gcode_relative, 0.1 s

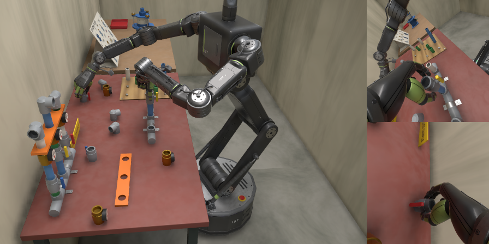R 663 -401 822, 25 -28 -93, 75 67 1, 35, tips 15 23 124, 24 73 125, 6 72 125, -10 40 64, -21 40 58. L 396 -43 950, -4 0 -100, 28 96 -1, 48, tips 15 -16 124, 24 -79 125, 6 -80 126, -10 -41 59, -21 -40 53. Base. Camera 820 1205 1702, -36 -74 -57, -91 42 2

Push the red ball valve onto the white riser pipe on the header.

T1 G91 G1 X0.1 Y-0.2 Z3.8 A0.0 B0.0 C0.0 S18.5
T1 M100 (thumb) 0.5 3.1 -1.2
T1 M100 (index) -0.4 -2.3 -0.7
T1 M100 (middle) 0.0 -2.0 -0.7
T1 M100 (ring) 0.0 0.0 -1.5
T2 G91 G1 X0.0 Y0.4 Z12.0 A0.0 B0.0 C-0.5 S56.1
